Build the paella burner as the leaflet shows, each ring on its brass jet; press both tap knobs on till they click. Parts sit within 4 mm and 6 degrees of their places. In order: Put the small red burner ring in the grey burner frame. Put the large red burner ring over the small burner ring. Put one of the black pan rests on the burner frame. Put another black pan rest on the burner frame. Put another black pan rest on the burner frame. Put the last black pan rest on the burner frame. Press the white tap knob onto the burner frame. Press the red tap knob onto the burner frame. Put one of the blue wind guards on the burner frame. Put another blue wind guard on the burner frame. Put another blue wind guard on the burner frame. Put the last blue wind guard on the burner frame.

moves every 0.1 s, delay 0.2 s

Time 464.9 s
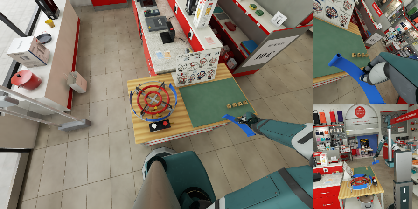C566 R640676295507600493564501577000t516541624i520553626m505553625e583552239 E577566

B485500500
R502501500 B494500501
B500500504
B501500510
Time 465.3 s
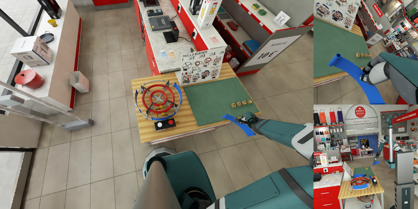C566 R640676295507600493564501577000t516541624i520553626m505553625e583552239 E577566

B500500517
B500500524
R498499500 B500500531
R500500501 B500500538
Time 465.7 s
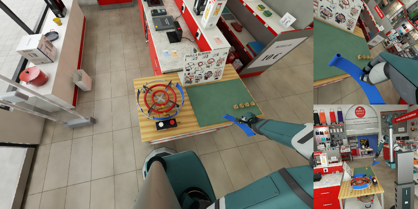C566 R640676295506600493564501577000t516541624i520553626m505553625e583552238 E577566

Rt503519492i499486494 B500500544
B500500549
B500500554
B500500559
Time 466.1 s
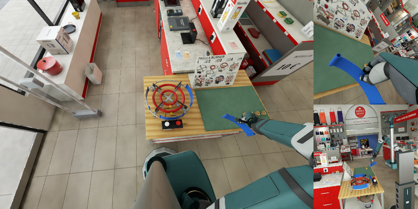C566 R640676296506600493564501577000t515541624i520553626m505553625e583552238 E577566

R499500500i501485493m500495497 B500500564
B500500568
B500500572
R500499500t502519492i498488495 B500500575
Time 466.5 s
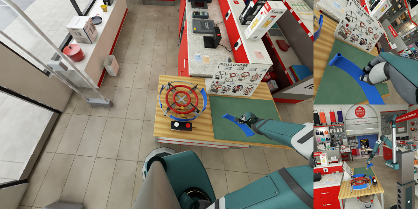C566 R640676296506600493564501577000t516541624i521553626m505553625e584552237 E577566

B500500578
B500500581
B500500582
B500500583
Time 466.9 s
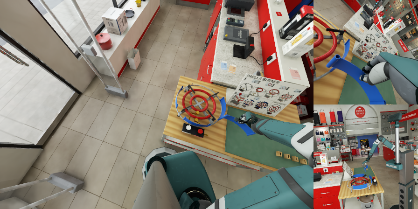C566 R640676296506600493564501577000t516541624i523553626m505554625e582552239 E577566

B500500584
B500500584
B500500583
B500500583
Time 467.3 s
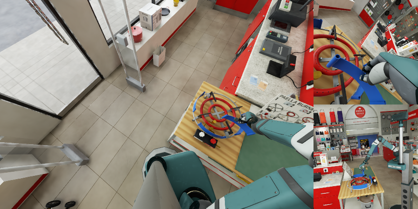C566 R640676296506600493564501577000t516541624i523553626m505554625e584552237 E577566

B500500582
B500500578
B500500576
B500500572
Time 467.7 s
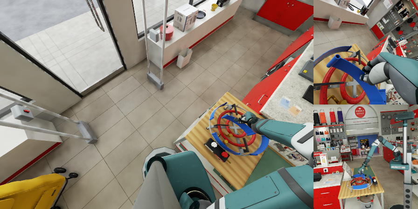C566 R640676296506600493564501577000t516541624i523553626m505554625e584552237 E577566

B500500568
B500500564
B500500560
B500500555
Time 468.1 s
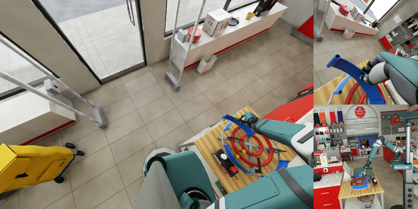C566 R640676296506600493564501577000t516541624i523553626m505554625e584552237 E577566

B500500549
B500500543
R500500499 B500500537
B500500531
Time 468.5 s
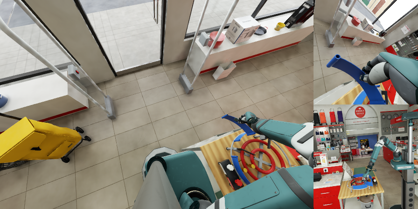C566 R640676296506600493564501577000t516541624i523553626m505554625e583552239 E577566

B500500524
B500500517
R501499499 B500500511
Rt503519493i497487495m500493497 B501500505
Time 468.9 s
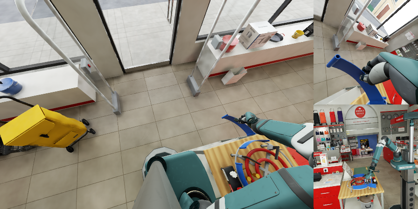C566 R640676295506600493564501577000t516541624i523553626m505554625e583552239 E577566

B508500501
B519500499
Ri499485494 B524500499
R503502501 B518500499
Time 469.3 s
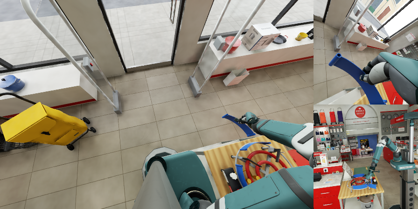C566 R641675295507600493564501577000t516541624i520553626m504553625e584552239 E577566

hold
hold
hold
hold
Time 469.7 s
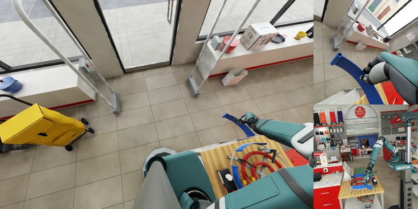C566 R640676295506600493564502577000t515541625i519553626m504552625e582552239 E577566

hold
hold
hold
hold
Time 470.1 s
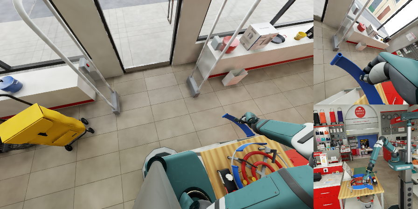C566 R640676295506600493564501577000t515541625i519553626m504552625e582552239 E577566

hold
hold
R514499495500502500500
R529499490500505499500t503519492i501484493m500496498
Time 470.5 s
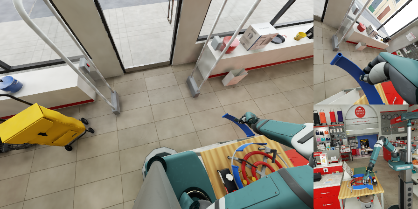C566 R640676295506600493564501577000t515541625i519553626m504552625e582552239 E577566

R542500484500507499500
R548500480500508499500t502519492i500486494
R549500477500508499500i497490496m500494497
R549500474500508498500
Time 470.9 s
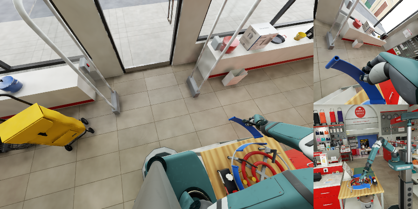C566 R654676291507599492570501571000t516540625i523551626m504554625e587555237 E577566

R548499472500508498500
R547499470500508498500i499486494
R546500468500508498500
R545500466500508498500
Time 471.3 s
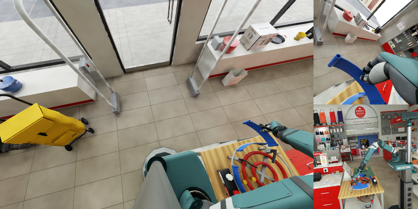C566 R675676280507599492578500562000t515541624i521553626m504553625e596560233 E577566

R543499465500508499500i498488495
R542499463500508499500
R541499461500507498500
R539500460500507498500
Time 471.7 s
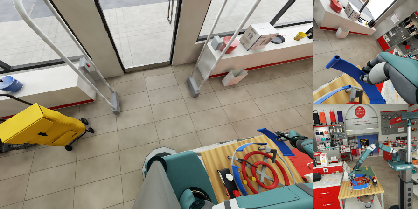C566 R696676263507599491586498551000t515541624i523552626m504554625e606568225 E577566

R537500459500507499500
R536500458500507499500
R535500457500507498500
R533501456500507498500
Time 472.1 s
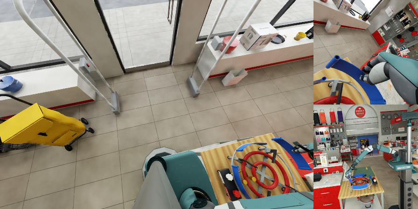C566 R711676248508599489591497542000t515541624i523552626m504554625e611574219 E577566

R529508458500506499500
R523517464499505499500
R514527476500503499500
R506532489
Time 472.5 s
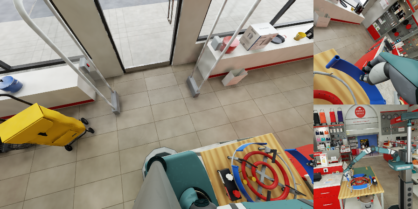C566 R724679231508599488594496533000t515541624i523552626m504554625e617583212 E577566

R502528497500500499500
R500520499
R499511499
hold
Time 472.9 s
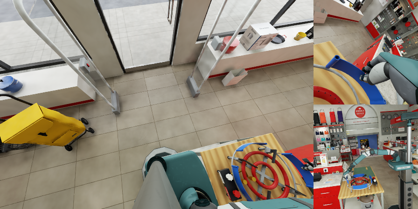C566 R727691226508599488595496531000t515541624i523552626m504554625e620595209 E577566

hold
hold
R501500498505506499500
R501500497509511498500t503519492i497488495
R501500497507508499500
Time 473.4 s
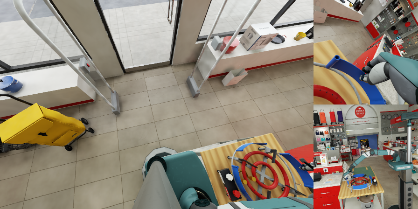C566 R727693226509599488595496531000t515541624i523552626m504554625e621596209 E577566

hold
R500500500
hold
hold
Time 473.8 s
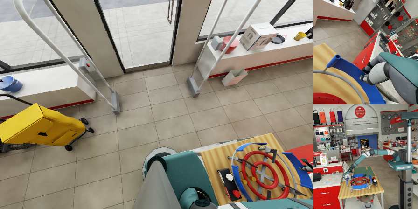C566 R727693225509599496598492520000t515541624i522553626m504553625e621596209 E577566

R499502501498498500500
R499504502497497501500
R500505502498498501500
R500505500
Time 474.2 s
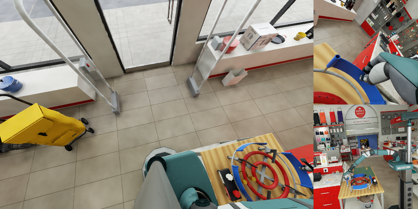C566 R727693226509599494597492522000t515541624i522553626m504553625e621596209 E577566

R499505500
R500505500
R500506500
R500506500i498486494m501493496
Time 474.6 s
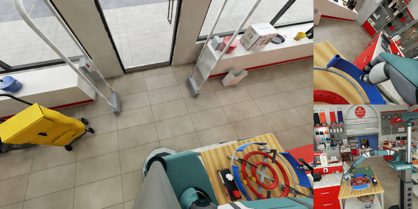C566 R727696226509599493597493523000t515541624i522553626m504553625e621598209 E577566

R500505500
R500504500
R500505500
R499506500
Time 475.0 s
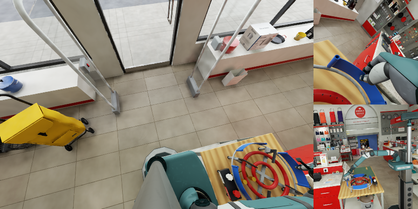C566 R727698226509599493597493523000t515541624i521552626m504553625e622601209 E577566

R499506499
R500505499
R500505500
R500505500
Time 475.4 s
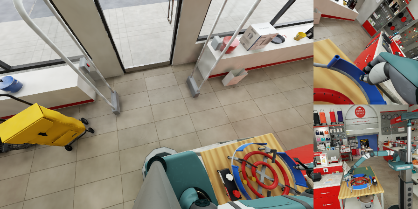C566 R727701226509599493597493523000t515541624i521553626m504553625e622602209 E577566

hold
R499503500500500500500
hold
hold
R500500500
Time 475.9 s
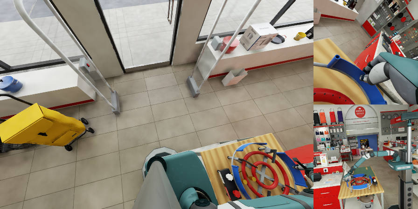C566 R727702226509599493597493523000t515541624i521552626m504553625e622603209 E577566

hold
hold
hold
R500500500
hold
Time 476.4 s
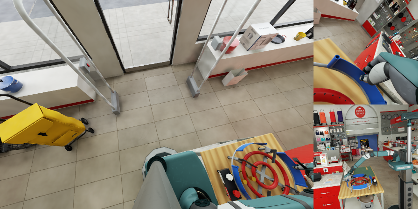C566 R727701226509599493597493523000t515540624i520553626m504553625e622603209 E577566

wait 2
Rt502515495i499490496m500496498
Rt501505499i500496499m500498500
Rt500499500i500501500m500501500
Rt500497500i500503500m500503500
Rt500495499i500506500m500505499
Rt500483499i500518499m500517500
Rt500473499i500526499m500524500
Rt500466500i500531499m500534500
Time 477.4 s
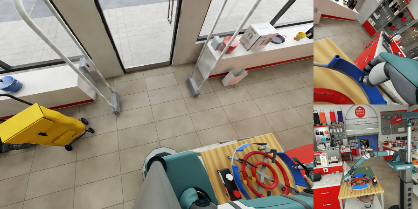C566 R727702226509599493597493523007t515536624i521558626m504558625e622603209 E577566

Rt501469501i500532500m500530502
Rt501479500i500523499m500526500
Rt500486498m500514499
Ri500504498
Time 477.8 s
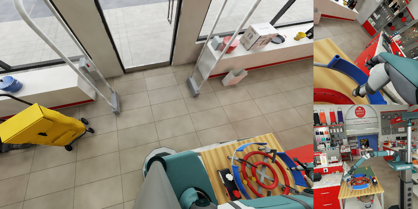C566 R727702226509599493597493523085t515497625i521598626m504596627e622603209 E577566

hold
hold
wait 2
R500499500
R500495500
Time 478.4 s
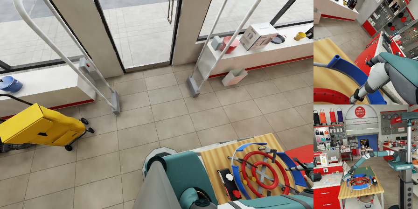C566 R727702226509599493597493523096t515488623i521601626m504606625e622603209 E577566

R500490499
R500483499
R499478497
R495476483500502499500
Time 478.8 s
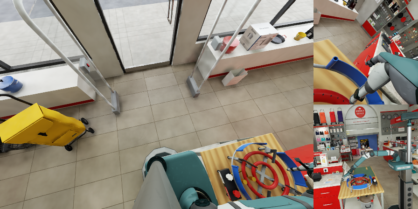C566 R727698226509599493597493523096t515488623i521601626m504606625e622601209 E577566

R490479466500505498500
R485484451501507497500
R481490441500509497500
R477492437500510497500
